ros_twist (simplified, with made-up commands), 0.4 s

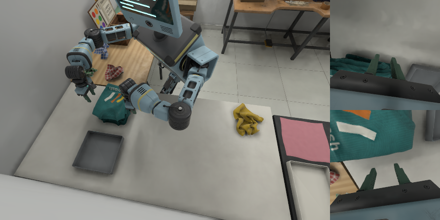R 610 -125 932, 4 3 -100, 77 64 5, 50. L 442 123 909, 3 1 -100, 76 65 3, 32. Base. Camera 603 651 1741, -30 -42 -86, -77 63 -3

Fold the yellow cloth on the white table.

right_twist: {linear: {x: -0.008, y: -0.008, z: 0.100}, angular: {x: 0.04, y: -0.07, z: 0.00}}
right_gripper: {position: 0.050}
left_twist: {linear: {x: -0.017, y: -0.006, z: 0.084}, angular: {x: 0.06, y: -0.07, z: 0.00}}
left_gripper: {position: 0.040}
cmd_vel: {linear: {x: 0.000, y: 0.000}, angular: {z: 0.000}}
